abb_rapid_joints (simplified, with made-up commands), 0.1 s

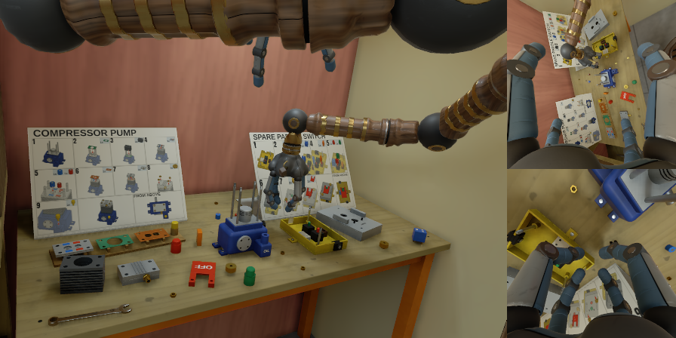R joints 50 57 -88 84 57 -88 47, 720 -301 116, 0 0 -100, 98 -22 0, 43, tips 0 -31 178, 31 0 179, 0 31 179, -31 0 179. L joints 38 80 -60 132 -96 85 -78, 546 -35 607, 28 -56 -78, -96 -24 -16, 195, tips 0 110 179, 110 0 179, 0 -110 179, -110 0 179. Torso joints 618. Camera -85 634 601, 69 -66 -29, -66 -74 11
T_ROB_R: MoveAbsJ [50.1,56.8,-88.3,84.0,56.6,-87.7,46.6], v10, fine, tool0;
T_ROB_R: g_MoveTo 42.9;
T_ROB_R: Set_thumb [0.0,-31.0,178.5];
T_ROB_R: Set_index [31.5,0.3,178.6];
T_ROB_R: Set_middle [0.1,31.5,178.6];
T_ROB_R: Set_ring [-31.5,0.3,178.9];
T_ROB_L: MoveAbsJ [37.7,80.2,-60.3,132.3,-96.0,84.6,-77.7], v10, fine, tool0;
T_ROB_L: g_MoveTo 195.4;
T_ROB_L: Set_thumb [0.0,109.8,178.8];
T_ROB_L: Set_index [109.9,0.0,178.8];
T_ROB_L: Set_middle [0.0,-109.9,178.8];
T_ROB_L: Set_ring [-109.9,0.0,178.8];
Set_torso [617.8];

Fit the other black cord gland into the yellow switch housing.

T_ROB_R: MoveAbsJ [42.9,58.4,-87.9,74.1,58.5,-82.7,35.3], v400, fine, tool0;
T_ROB_R: g_MoveTo 43.3;
T_ROB_R: Set_thumb [0.0,-31.1,178.5];
T_ROB_R: Set_middle [0.8,31.1,178.5];
T_ROB_R: Set_ring [-31.4,0.5,179.0];
T_ROB_L: MoveAbsJ [37.8,80.2,-60.3,132.3,-95.9,84.6,-77.7], v10, fine, tool0;
